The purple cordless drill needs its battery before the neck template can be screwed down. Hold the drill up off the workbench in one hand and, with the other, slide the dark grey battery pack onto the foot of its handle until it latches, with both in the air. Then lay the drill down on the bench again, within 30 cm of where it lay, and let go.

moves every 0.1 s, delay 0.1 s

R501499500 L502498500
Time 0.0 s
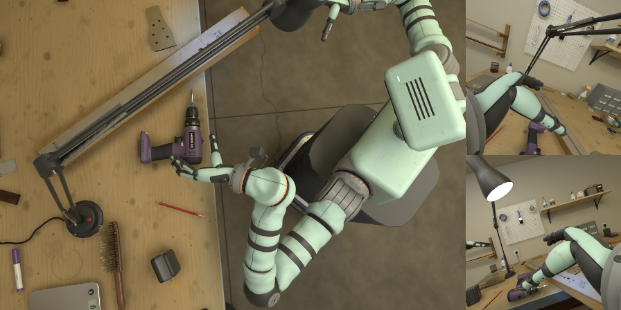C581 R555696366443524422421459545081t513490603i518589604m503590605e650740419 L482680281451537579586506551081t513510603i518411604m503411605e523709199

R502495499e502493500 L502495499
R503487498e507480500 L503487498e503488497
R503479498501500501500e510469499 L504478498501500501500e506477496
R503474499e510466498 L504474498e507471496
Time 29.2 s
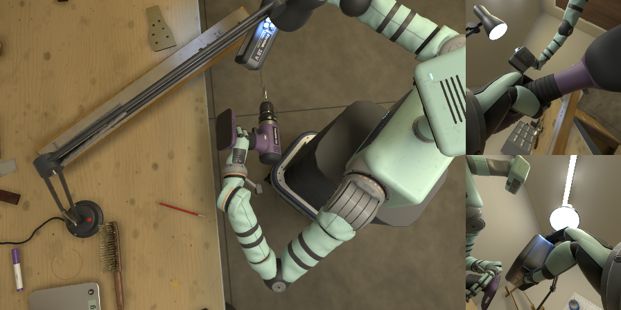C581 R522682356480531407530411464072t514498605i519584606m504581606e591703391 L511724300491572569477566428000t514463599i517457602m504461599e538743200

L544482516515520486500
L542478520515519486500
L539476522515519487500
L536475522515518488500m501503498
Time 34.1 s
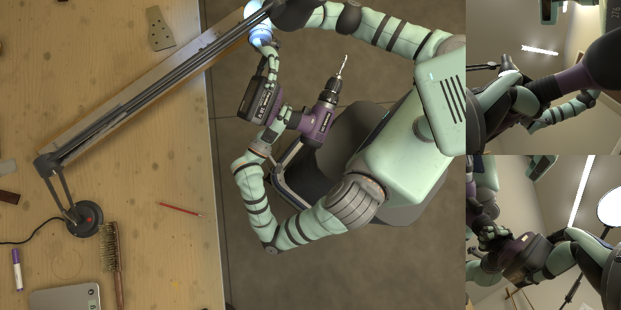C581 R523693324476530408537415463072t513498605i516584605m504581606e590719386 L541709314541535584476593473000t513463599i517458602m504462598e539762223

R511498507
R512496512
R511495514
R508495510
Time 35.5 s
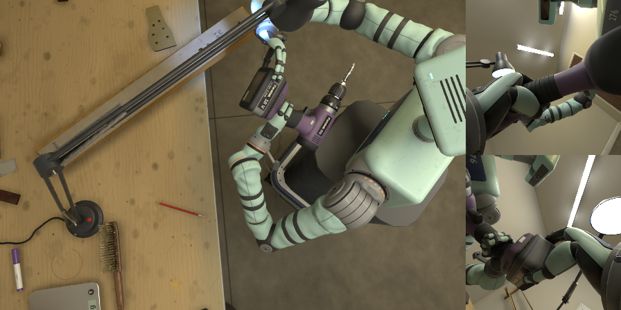C581 R527692329475530408537415462071t514499605i518584605m504581606e594720390 L541709316545539581472592471000t513463599i517458602m504461599e535760224

Lt506472482
Rt502549493i498467501 Lt506473481i499520487
R503498501t501524501i499484503m500494500 Lt506472481
Rt500499500i500500501m500501500
R502498500i500500501
Rt500499500i500499500m500502500
Rt499501501i500498501m500503500
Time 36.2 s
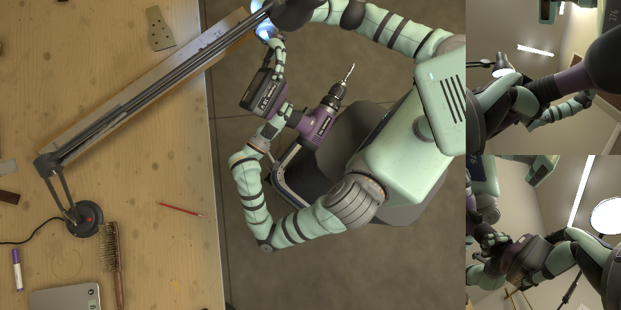C581 R526692329475530408537415463079t514494604i518588605m504582606e594720390 L541710316545538581473592471000t513463599i517458602m504462598e535760224

Rt499501501i499500500m500504500
Rt499499500i500501500m500505500
Rt499500500m500504499
Rt498500500
R503498500t498501500i499500500m500502499
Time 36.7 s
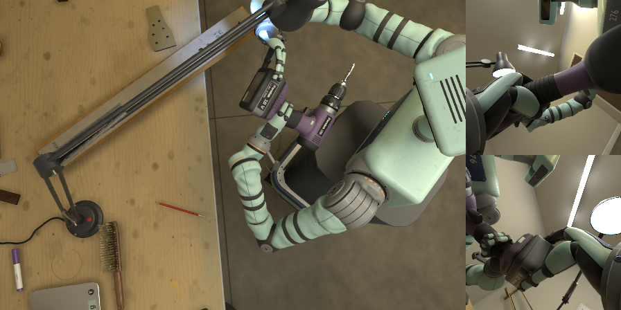C581 R526692329475530408537415463081t514488603i518589604m504588606e594720390 L541710316545538581473592472000t513463599i517458602m504462598e535760224

R505496506 L495499497498498498500
R507493516t498502501 L484503494495496496500
R511490525 L470507490492493495500
R515488531t500502501 L458511487490491494500
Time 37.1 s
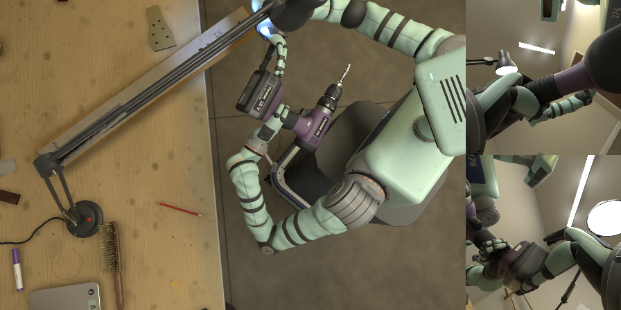C581 R527691332475530408537415463081t512488603i517589604m504589605e595720392 L538711315543540581476592468000t513463599i517458602m504462598e536759222

R521489531t501501500 L451513485488489493500
R526490528t501500500i501500500 L448515484487488492500
R525492522 L448515483487487493500
R520494516 L447515483487487493500
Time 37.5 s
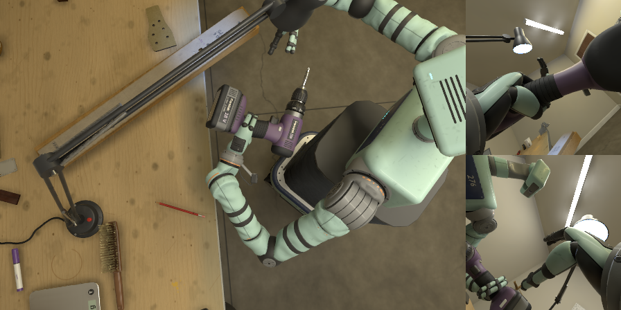C581 R535687345475530408537415462081t512490603i517589604m504589605e602718400 L516719309535549580490586451000t513463599i517458602m504462598e535754214

R513496509 L447515483487488493500
R506497503 L446515483487488493500
L446514483487487493500t506472483i499521488m500501500
L446514484487487493500
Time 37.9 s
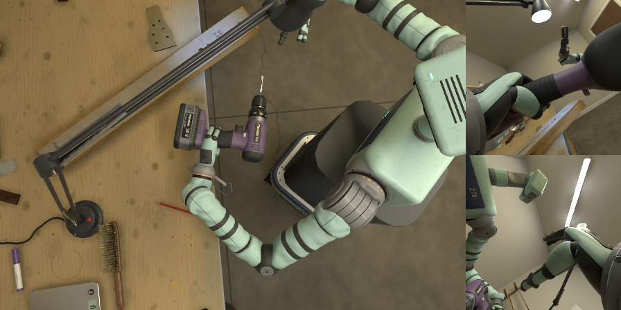C581 R540686350475530408537415462081t512490603i518589604m504589605e607719403 L491728301527561574509575435000t513463599i517458602m504462598e531746209

L447514484487487494500
L447513484487487494500
L448513484488487494500t505471482i499522487m500500501
L451515485488487495500
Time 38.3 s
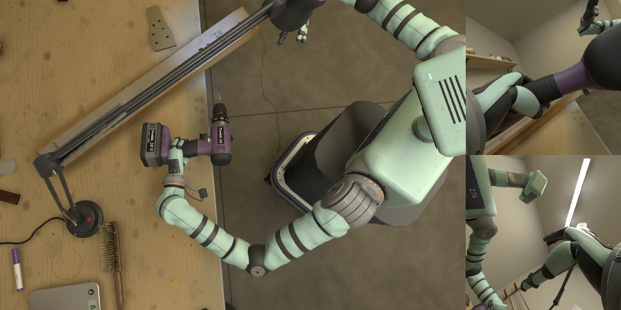C581 R540686350475530408537415463081t512490603i518589604m504589605e607719403 L470737295522571567526562426000t513463599i517457602m504462598e523737211

L461520488490490496500
L476525491494493498500
R504498500 L489526495497496499500
L498521498e499507510
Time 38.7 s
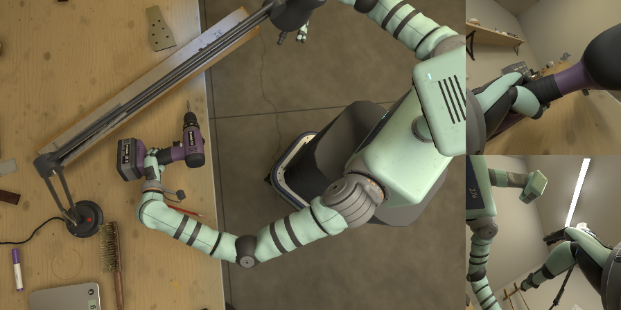C581 R540686350475530408537415463081t512490603i518589604m504589605e607719403 L449750289518580558543546423000t513463599i517457602m504462599e517734218

L502514500t505473484i499520488m500499500e500506507
L504508500t504476487i499518490e500505506
L503510499t502488495i500509496e500505505
L502512496t500501500i499500500e500504506
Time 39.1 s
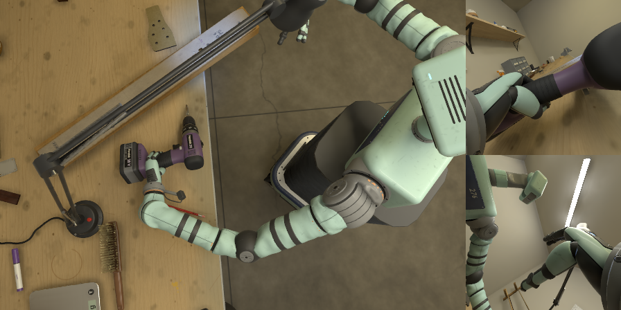C581 R540686350475530408537415463081t512490603i518589604m504589605e607719403 L448760288517580557544546423000t513463599i517457602m504461599e518737220

L501514494t500501500i499499500
L501513494i499501499
L502513495i500501499m500499500
L501511496t500499500i501500500m500496501
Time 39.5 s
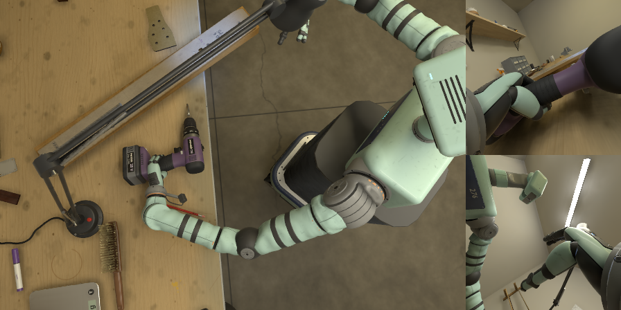C581 R540686350475530408537415463081t512490603i518589604m504589605e607719403 L447768286517579559544547424000t513467600i517454603m504461599e518740223

L500508497t500507502i500492502m500485504
L500504497t501509503i500491502m500483505
L499499498t502512503i500488501m499481504
Lt502512504i500494501m499493502
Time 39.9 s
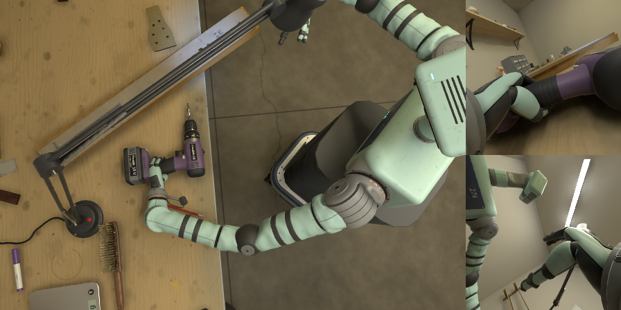C581 R540686350475530408537415463081t512490603i518589604m504589605e607719403 L447772285517579559544547424010t512471601i517448604m504449603e518742225

L501496499t501520504i500494501m500495501
L501494499i500499500m500500501
L501494499t500525501i500495500m500495500
L502495500t499521500i500497500m500497500
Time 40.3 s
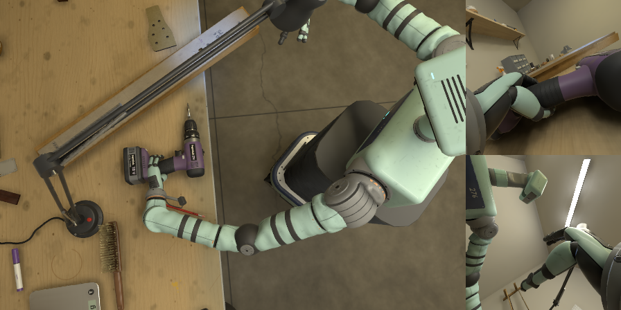C581 R540686350475530408537415463081t512490603i518589604m504589605e607719403 L446771285517580558544546423026t514478604i518440605m504440605e518741225

L502496500t498523499i500495500m500495500
L502496500t498524497i500491500m500491500
Lt497526496i500489500m500489500
Lt498523496i500491500m500491500
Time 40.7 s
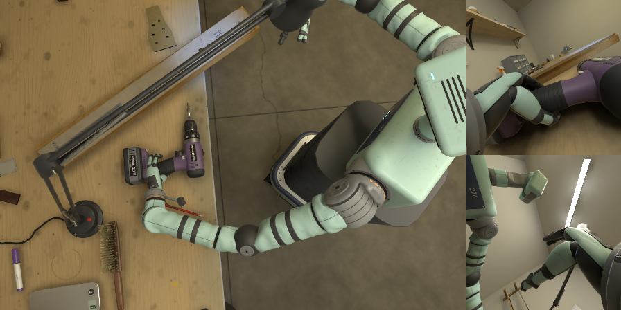C581 R540686350475530408537415463081t512490603i518589604m504589605e607719403 L446769284517580558544546423046t515493604i518435605m503434605e517740224

hold
L502502500
Lt496511497
Lt494508498
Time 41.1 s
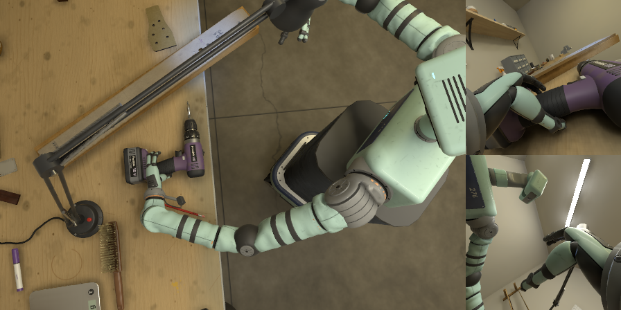C581 R540686350475530408537415463081t512490603i518589604m504589605e606719403 L446768285517580557544545423067t517505603i518426605m503426605e517739224

Lt493507498
R499498499 Lt492505498
Lt491503498
Lt491502498
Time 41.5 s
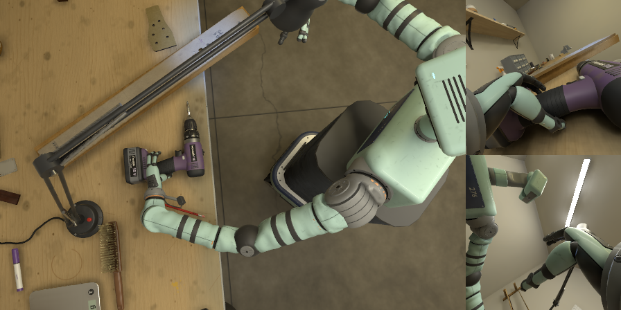C581 R540685350475530408537415463081t512490603i518589604m504589605e606718403 L446768285517580557545545423066t516504603i518426605m503426605e517739224

Lt491500498
Lt491499498
Lt490503498i500497500m500497500
L500494498
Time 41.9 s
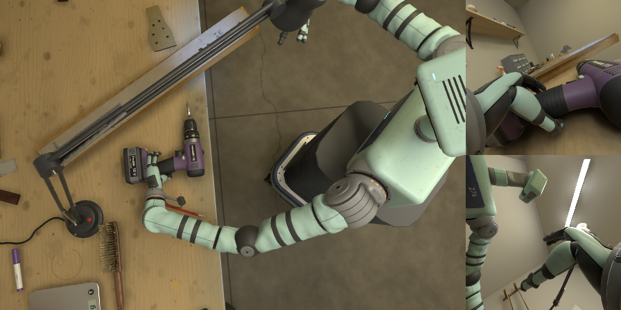C581 R540685350475530408537415463081t512490603i518589604m504589605e606718403 L447769284517580557545545423065t515503602i518426605m503426605e517739224

L500484495t491503499i500497500m500497500
L500474493t498503501i500495500m500495500
L500467492t505496503i500498500m500498500
L501462493t506499503i500494500m500493500
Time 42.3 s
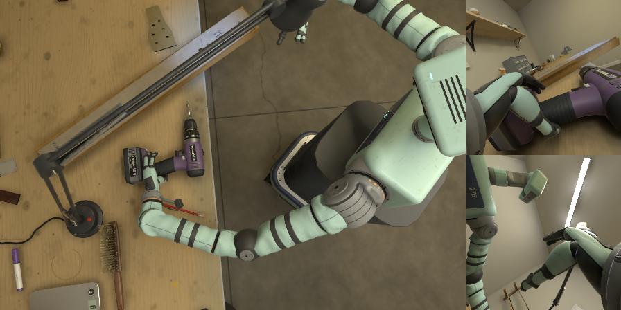C581 R539685350475530408537415463081t512490603i518589604m504589605e606718403 L445762282517580557544545423073t506506602i518421605m503421605e517737221

L500458493t505497502i500498500m500498500
L500456493t503504501i500494500m500493500
R501499500 L500457493t501500501i500498500m500499500
L500464494t501505499i500495499m500494500
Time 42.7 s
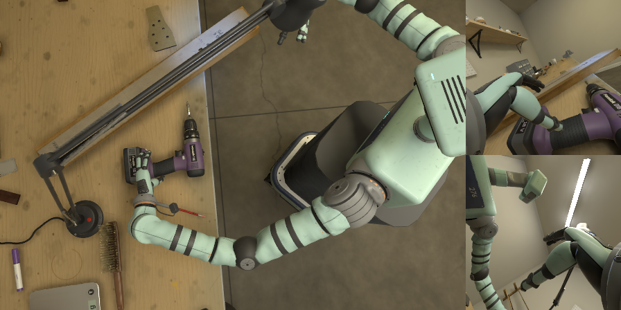C581 R540685350475530408537415463081t512490603i518589604m504589605e606718403 L445744279517580557544546423078t512506604i518415605m503415605e516730217

L500473496t500504499i500497499
L501484498e497497503
Lm500498500
hold
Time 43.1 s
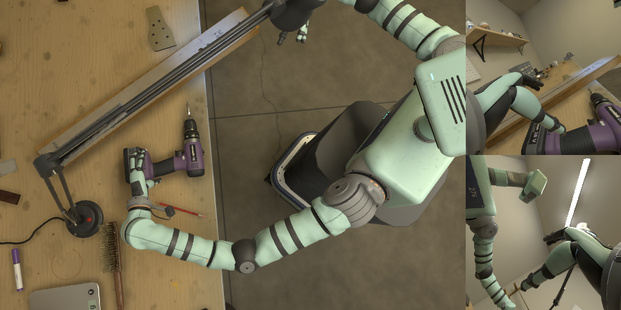C581 R540686350475530408537415463081t512490603i518589604m504589605e606718403 L444735277517580557544546423081t512510603i518411604m503411605e514724216

hold
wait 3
L502500500
hold
hold
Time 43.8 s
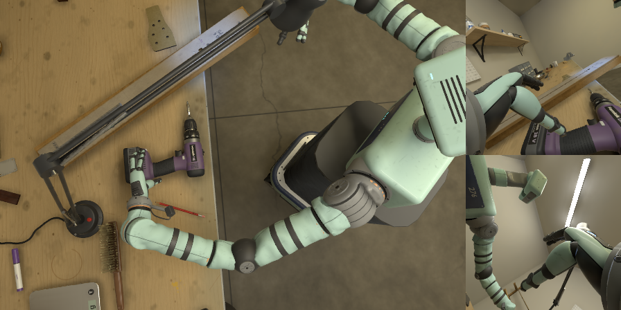C581 R540685350475530408537415463081t512490603i518589604m504589605e606718403 L444735277517580557544546423081t512511603i518411604m503410605e514725216

hold
hold
hold
hold
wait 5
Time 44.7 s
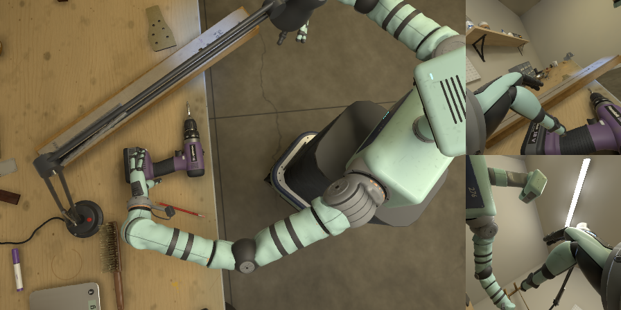C581 R540685350475530408537415463081t512490603i518589604m504589605e606718403 L444735277517580557544546423081t512511603i518411604m503410605e514725216

hold
hold
hold
hold
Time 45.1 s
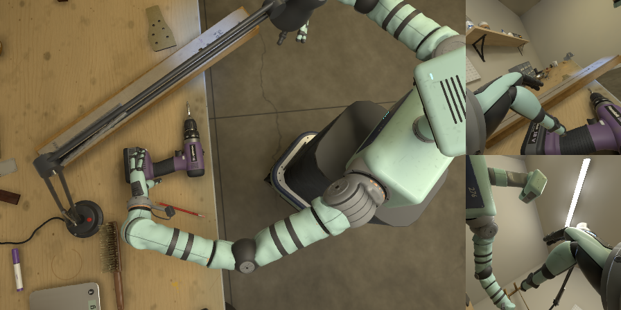C581 R540685350475530408537415463081t512490603i518589604m504589605e606718403 L444735277517580557544546423081t512511603i518411604m503410605e514725216

hold
hold
hold
hold
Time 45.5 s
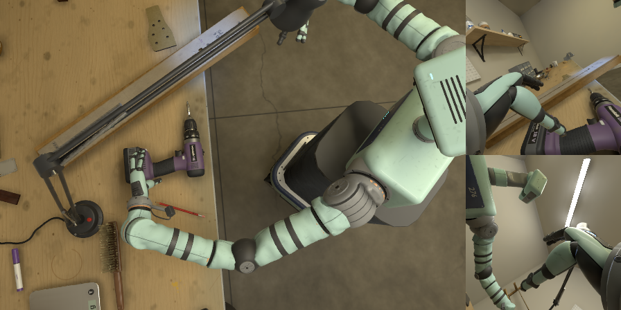C581 R540685350475530408537415463081t512490603i518589604m504589605e606718403 L444735277517580557544546423081t512511603i518411604m503410605e514725216

done
